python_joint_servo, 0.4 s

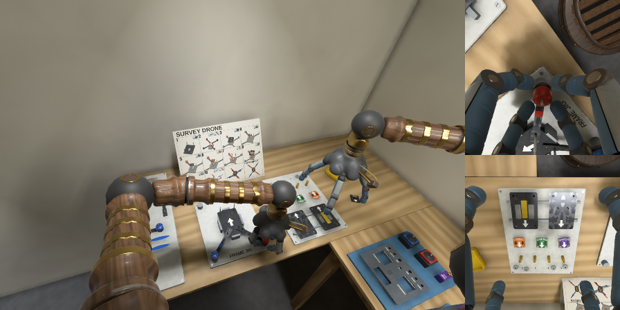R joints 82 90 -95 134 86 -87 7, 475 -381 230, 0 0 -100, 71 71 0, 195, tips 0 -110 179, 109 0 179, 0 109 179, -109 0 179. L joints 10 71 -105 111 67 -84 110, 443 -128 47, 1 1 -100, -100 -10 -1, 41, tips 0 30 178, 30 0 178, 0 -31 179, -30 0 178. Torso joints 429. Base. Camera 116 170 852, 68 -28 -68, -33 -94 6
right.servo_j([1.429, 1.563, -1.657, 2.335, 1.502, -1.514, 0.123])
right.gripper.move(0.195)
right.move_thumb(0.000, -0.110, 0.179)
right.move_index(0.109, 0.000, 0.179)
right.move_middle(0.000, 0.109, 0.179)
right.move_ring(-0.109, 0.000, 0.179)
left.servo_j([0.176, 1.245, -1.833, 1.929, 1.165, -1.467, 1.918])
left.gripper.move(0.041)
left.move_thumb(0.000, 0.030, 0.178)
left.move_index(0.030, 0.000, 0.178)
left.move_middle(0.000, -0.031, 0.179)
left.move_ring(-0.030, 0.000, 0.178)
torso.move(0.429)
base.move(0.000, 0.000, 0.000)

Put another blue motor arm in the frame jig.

right.servo_j([1.428, 1.562, -1.659, 2.336, 1.499, -1.514, 0.124])
left.servo_j([0.250, 1.295, -1.784, 2.007, 1.220, -1.513, 1.928])
left.move_thumb(0.000, 0.030, 0.179)
left.move_index(0.031, 0.000, 0.178)
left.move_middle(0.000, -0.031, 0.178)
left.move_ring(-0.030, 0.000, 0.179)
torso.move(0.430)
